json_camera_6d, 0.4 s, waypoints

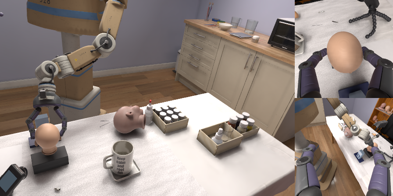R -624 -324 857, 86 43 27, 5 46 -89, 126, tips 0 -74 146, 0 74 147. L -350 126 767, 13 96 -24, -95 5 -30, 73, tips 0 47 146, 0 -43 147. Camera 676, 11 -85 -51
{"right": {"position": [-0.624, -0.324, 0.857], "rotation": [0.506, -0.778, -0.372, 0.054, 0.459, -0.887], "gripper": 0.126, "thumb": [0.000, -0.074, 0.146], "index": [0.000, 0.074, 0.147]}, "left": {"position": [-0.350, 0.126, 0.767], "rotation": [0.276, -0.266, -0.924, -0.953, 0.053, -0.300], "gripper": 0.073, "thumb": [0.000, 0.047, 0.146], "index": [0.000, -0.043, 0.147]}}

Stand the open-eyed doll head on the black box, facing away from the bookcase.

{"right": {"position": [-0.624, -0.325, 0.858], "rotation": [0.506, -0.778, -0.371, 0.054, 0.458, -0.887], "gripper": 0.126, "thumb": [0.000, -0.074, 0.146], "index": [0.000, 0.074, 0.147]}, "left": {"position": [-0.355, 0.132, 0.759], "rotation": [0.307, -0.276, -0.911, -0.937, 0.081, -0.341], "gripper": 0.058, "thumb": [0.000, 0.037, 0.145], "index": [0.000, -0.028, 0.145]}}
